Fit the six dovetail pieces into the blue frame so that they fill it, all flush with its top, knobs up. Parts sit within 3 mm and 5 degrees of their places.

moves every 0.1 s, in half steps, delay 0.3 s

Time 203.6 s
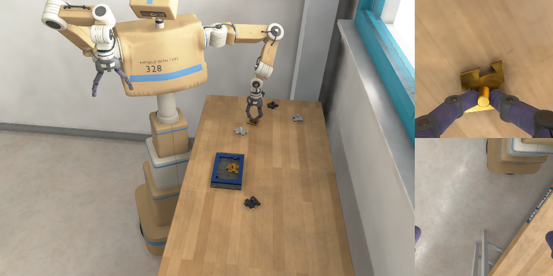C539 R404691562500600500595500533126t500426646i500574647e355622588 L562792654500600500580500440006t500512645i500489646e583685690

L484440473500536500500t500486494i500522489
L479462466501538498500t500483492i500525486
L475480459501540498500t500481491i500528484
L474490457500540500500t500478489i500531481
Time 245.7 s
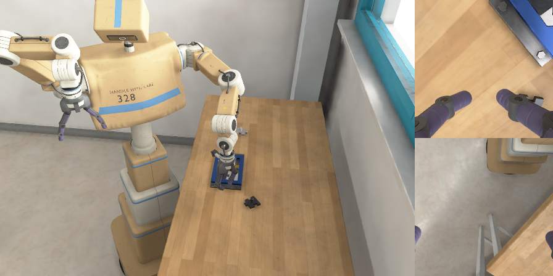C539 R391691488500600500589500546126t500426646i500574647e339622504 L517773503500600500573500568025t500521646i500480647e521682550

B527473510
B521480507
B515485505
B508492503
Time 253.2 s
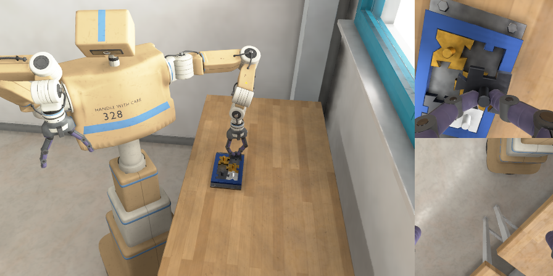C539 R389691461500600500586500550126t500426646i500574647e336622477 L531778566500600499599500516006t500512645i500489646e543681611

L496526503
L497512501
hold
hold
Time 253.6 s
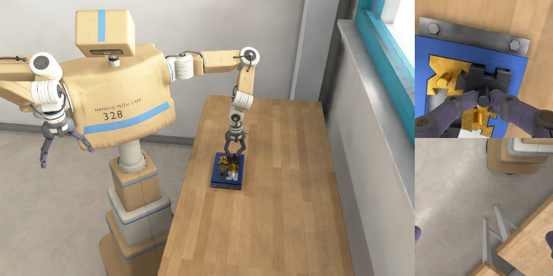C539 R389691460500600500586500550126t500426646i500574647e336622477 L531786569500600500599500510006t500512645i500489646e543683611

hold
L498498499500502500500
L498502499500504500500
L498502499
L497500501
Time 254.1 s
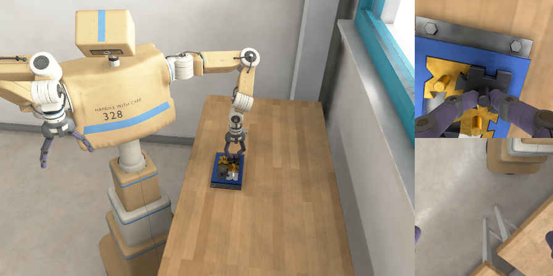C539 R389691460500600500586500550126t500426646i500574647e336622477 L531787569500600500599500510006t500512645i500489646e543683610

L497500501
L497502501
L497504501
L497506501
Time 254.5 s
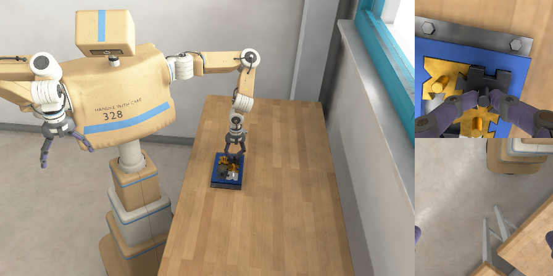C539 R389691460500600500586500550126t500426646i500574647e336622477 L531788569500600500600500508006t500512645i500489646e543684610

L497506501
L497504501
Le498508504
hold
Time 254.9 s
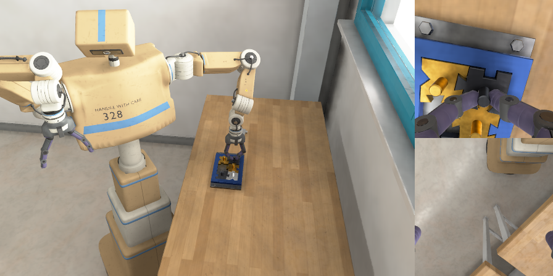C539 R389691460500600500586500550126t500426646i500574647e336622477 L531790569500600500600500508006t500512645i500489646e544684609

hold
hold
Lt500482491i500526486
Lt500494497i500509496
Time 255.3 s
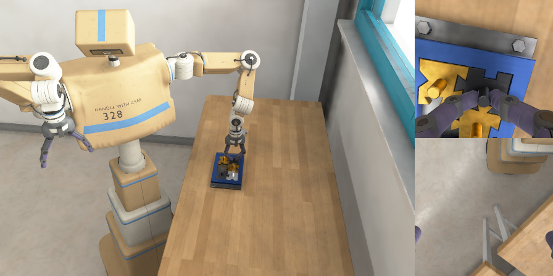C539 R389691460500600500586500550126t500426646i500574647e336622477 L531790569500600500600500508006t500512645i500489646e543685609

Lt500501500i500499500
Lt500503500i500497500
L497498501t500505500i500496500
Lt500506500i500494500
hold
Lt500502500
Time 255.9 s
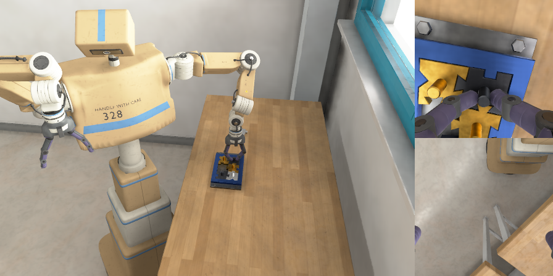C539 R389691460500600500586500550126t500426646i500574647e336622477 L531790569500600500600500508013t500515646i500486646e543685609

hold
hold
L497490501t500501500i500498500
L499480502
L498458504
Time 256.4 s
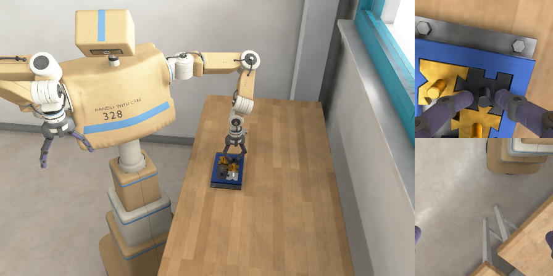C539 R389691460500600500586500550126t500426646i500574647e336622477 L531790569500600500600500508022t500520646i500481646e543685609

L498440510
L501438525
L506450543
L513468566
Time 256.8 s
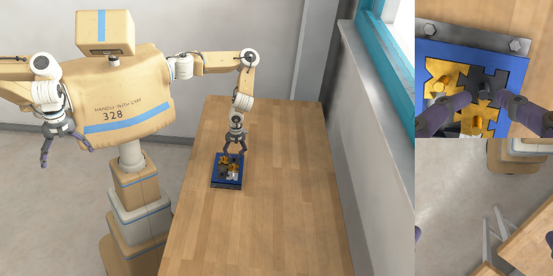C539 R389691460500600500586500550126t500426646i500574647e336622477 L531783570500600499600500508024t500521646i500479646e542683614

L515486585
L518496597500502500500
L520498607e428498594
L519496609e423498587
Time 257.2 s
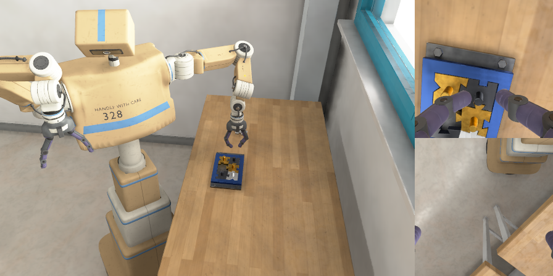C539 R389691460500600500586500550126t500426646i500574647e336622477 L533777582500600499600500508025t500521646i500479646e535681629

L519496609e424496572
L519498609e428494559
L521500605e439492544
L518504602e449492533
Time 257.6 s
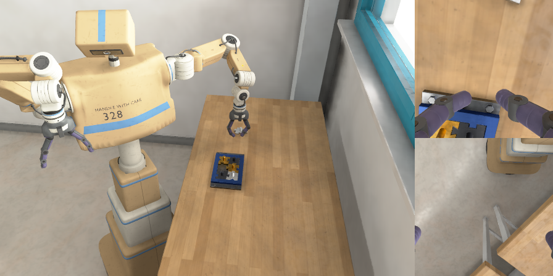C539 R389691461500600500586500550126t500426646i500574647e336622477 L538776604499600499600501508025t500521646i500479646e519681647

R497498501 L517506595e459492525
L512510577501502498500e473494516
L509508555e482500509
L502504532
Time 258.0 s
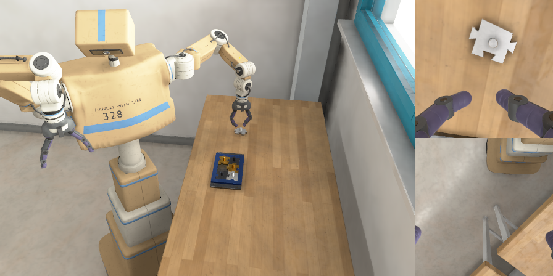C539 R389691460500600500586500550126t500426646i500574647e336622477 L542778625499600499600501507025t500521646i500479646e508679655

L501500516
hold
hold
hold
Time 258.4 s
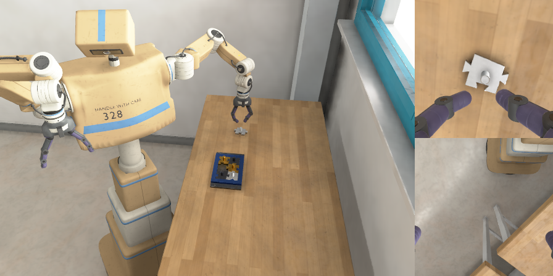C539 R389691461500600500586500550126t500426646i500574647e336622477 L543779633500600499600500507025t500521646i500479646e505679656

hold
hold
L496498498
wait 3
L497502501t500498499i500503499
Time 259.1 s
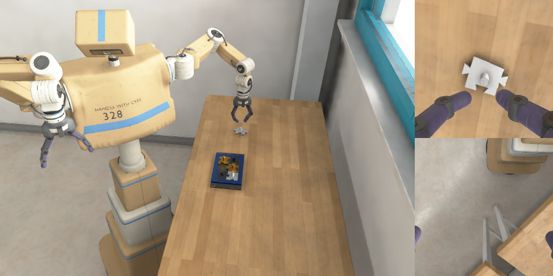C539 R389691461500600500586500550126t500426646i500574647e336622477 L543780633500600499600500507025t500521646i500479646e505679656

L497510501t500493498i500511497
L497526501t500498500i500504499
L500538500t500493498i500511496
L497546501t500502502i500496502
L497546501
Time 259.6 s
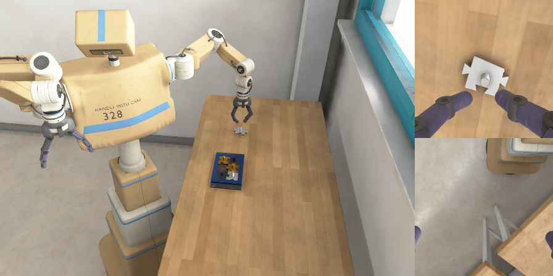C539 R389691461500600500586500550126t500426646i500574647e336622477 L543781633500600499600500507016t500517645i500485645e506680656

L497532501t500504502
L497518501
hold
hold
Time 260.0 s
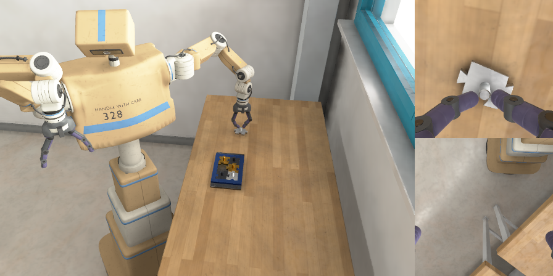C539 R389691461500600500586500550126t500426646i500574647e336622477 L543791633499600499600501507017t500517646i500484646e510684654

hold
Lt500494500i500505500
hold
Lt500494500i500505500
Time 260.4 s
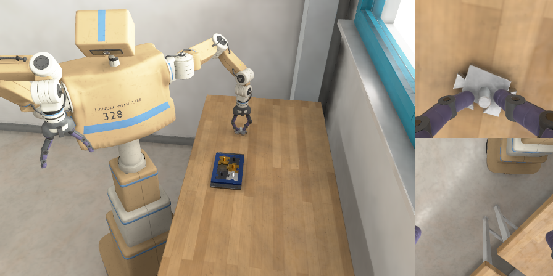C539 R389691461500600500586500550126t500426646i500574647e336622477 L543793633500600499600500507019t500518646i500482647e510685654

Lt500499500i500505500
Lt500495498i500506498
Lt500486494i500519491
Lt500477488i500530482
Lt500476486i500534479
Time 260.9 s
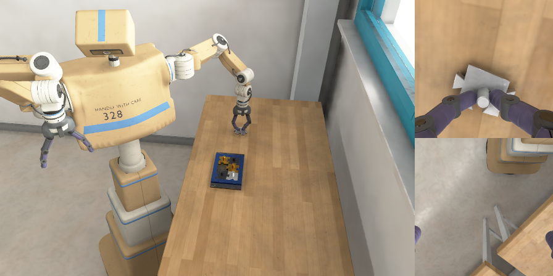C539 R389691461500600500586500550126t500426646i500574647e336622477 L543793633500600499600500507010t500514647i500487647e510685654

L497494501t500476487
L497488501
L496472498500496500500
L495452496500492500500e484486510
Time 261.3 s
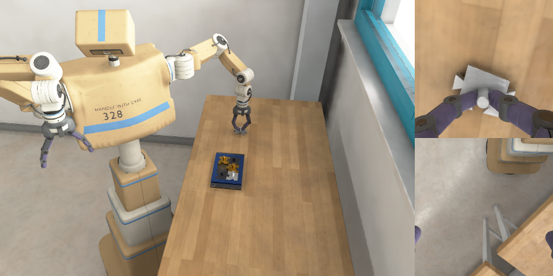C539 R389691461500600500586500550126t500426646i500574647e336622477 L543793633500600499600500507006t500511645i500488646e510685654

L493436488500484500500
L489432477500474500500
L482442463500466500500
L479462450500462500500
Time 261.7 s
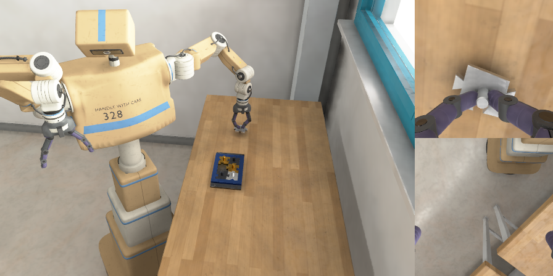C539 R389691461500600500586500550126t500426646i500574647e336622477 L543786632500600499599500511006t500511645i500488646e507682656

L477482445499460502500
L477492440499460502500
L476496438499460502500
L475496437500460500500e541498475
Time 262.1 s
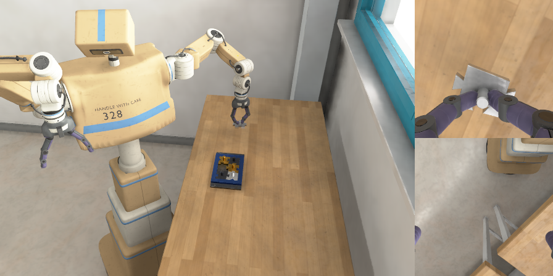C539 R389691461500600500586500550126t500426646i500574647e336622477 L540776624501600500594499534006t500511645i500488646e507680656

L472496438500460500500
L472496438499460502500
L476496440499462502500
L476498440500462500500
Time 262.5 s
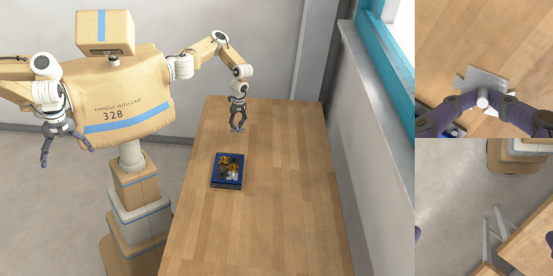C539 R389691461500600500586500550126t500426646i500574647e336622477 L536776611501600500581499559006t500511645i500488646e514680651

L474498439500460500500
L474496439499460502500
L474496439497460501500
L476496440498460499500
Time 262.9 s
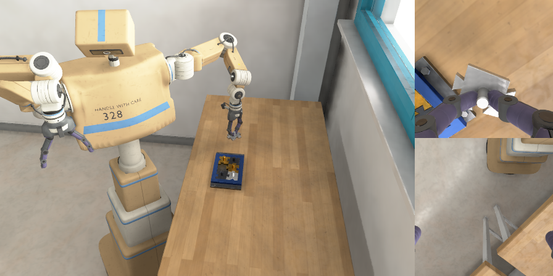C539 R389691460500600500586500550126t500426646i500574647e336622477 L531776599501600500562499578006t500511645i500488646e524681643

L476496440500460500500
L474496439499460502500
L474496439499460502500
L474496439500460500500
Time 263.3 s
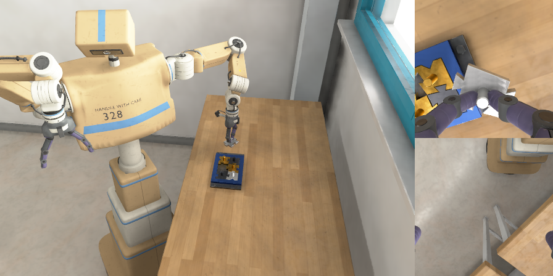C539 R389691461500600500586500550126t500426646i500574647e336622477 L527776586501600500538500593006t500511645i500488646e535682630

L474496439500460500500
L476496440500462500500e527498411
L476500444498462499500
L478502448498460499500
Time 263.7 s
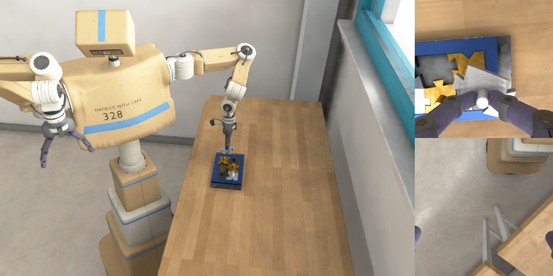C539 R389691460500600500586500550126t500426646i500574647e336622477 L522776573500600500510500599006t500511645i500488646e543683613

L482512458499464502500
L486524469499468502500
L491536482500478500500
L494540493498488499500
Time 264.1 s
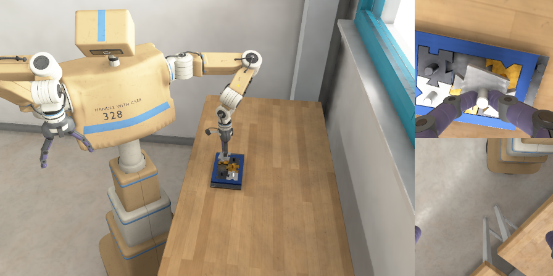C539 R389691460500600500586500550126t500426646i500574647e336622477 L518777561501600500483500599006t500511645i500488646e546683598

L498532499498496499500
L498518504
L497506501
hold
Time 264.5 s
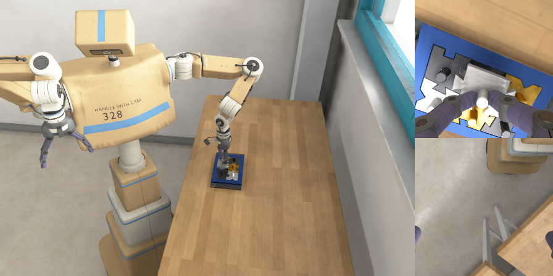C539 R389691460500600500586500550126t500426646i500574647e336622477 L517785558500600500470500595006t500511645i500488646e546687593

L497498501
hold
hold
hold
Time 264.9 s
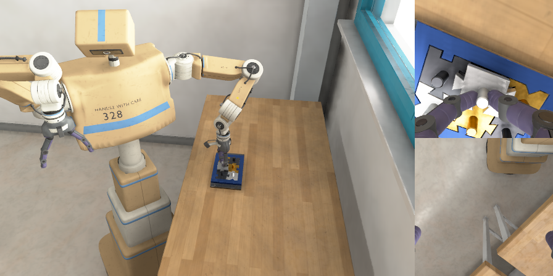C539 R389691460500600500586500550126t500426646i500574647e336622477 L517787558500600500470500595006t500511645i500488646e545688592

L498498504498502499500
L498498504496504498500
L498500504
hold
L497500501
L497500501
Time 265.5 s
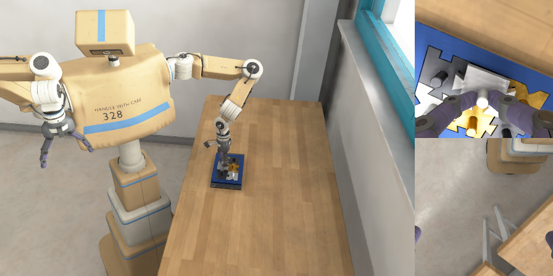C539 R389691460500600500586500550126t500426646i500574647e336622477 L517787558501600498472502596006t500511645i500488646e545688594

L497502501
L497504501
L497506501
L497508501
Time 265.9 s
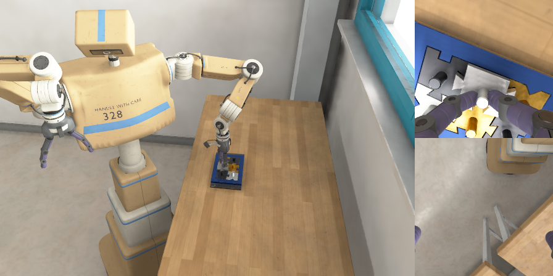C539 R389691460500600500586500550126t500426646i500574647e336622477 L517788558501600498472502596006t500511645i500488646e545689594

L497508501
L496506503
Lt500478488i500535478
hold
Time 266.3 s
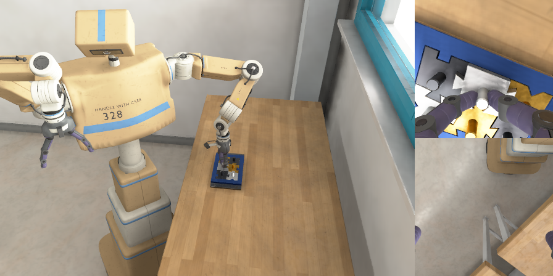C539 R389691460500600500586500550126t500426646i500574647e336622477 L517790558501600498472502596006t500511645i500488646e545690593

hold
L497498501t500488495i500519491
Lt500499500i500501500
Lt500502500i500498500
Lt500504500i500496500
Lt500507500i500495500
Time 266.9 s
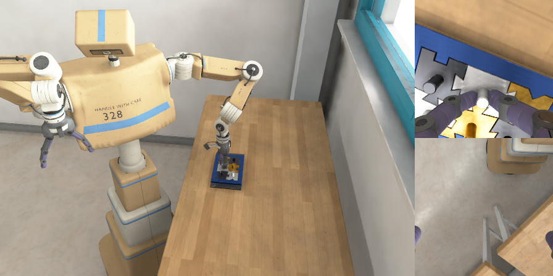C539 R389691460500600500586500550126t500426646i500574647e336622477 L517790558501600498472502596008t500512646i500487647e545690593

Lt500507500i500494500
Lt500504500i500497500
hold
hold
hold
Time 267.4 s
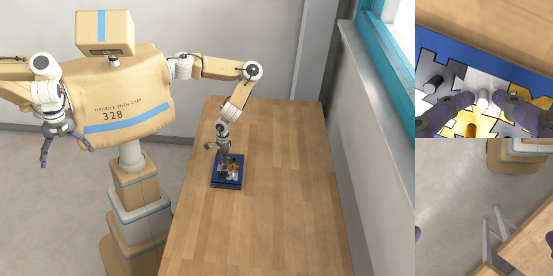C539 R389691460500600500586500550126t500426646i500574647e336622477 L517791558501600498472502596021t500519646i500481647e545690593

L499492502t500502500i500499500
L499486502
L499470502
L499452502
L505428504e501460512
L512412508501500498500
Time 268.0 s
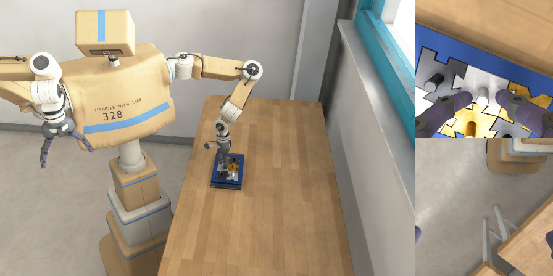C539 R389691460500600500586500550126t500426646i500574647e336622477 L517789558501600498472502596024t500521646i500480647e545689594

L520404514
L526406519
L531418519
L527440517
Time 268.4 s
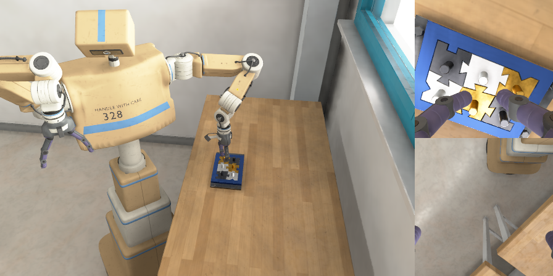C539 R389691460500600500586500550126t500426646i500574647e336622477 L519774559502600498472503596025t500521646i500480647e545680601

L518462513
L508480506
L503490504
L500494500
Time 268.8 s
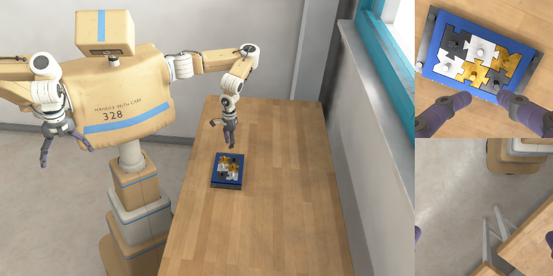C539 R389691461500600500586500550126t500426646i500574647e336622477 L524759563502600498472503596025t500521646i500480647e543677610

hold
hold
hold
hold
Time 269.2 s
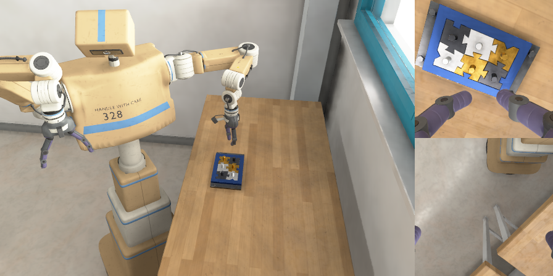C539 R389691460500600500586500550126t500426646i500574647e336622477 L526758563502600498472502596025t500521646i500480647e543677611

hold
hold
hold
hold
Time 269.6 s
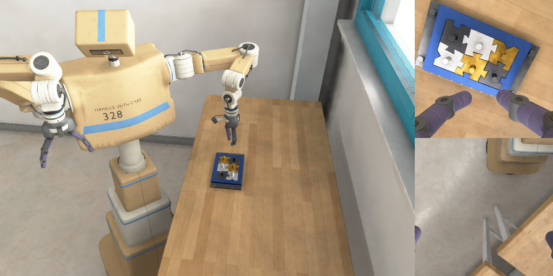C539 R389691460500600500586500550126t500426646i500574647e336622477 L526758563502600498472502596025t500521646i500480647e543677610

hold
hold
hold
hold
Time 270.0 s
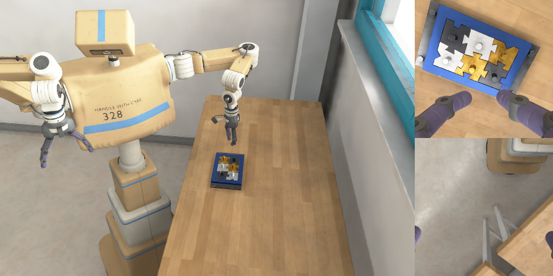C539 R389691460500600500586500550126t500426646i500574647e336622477 L525758563502600498472502596025t500521646i500480647e543677610

done
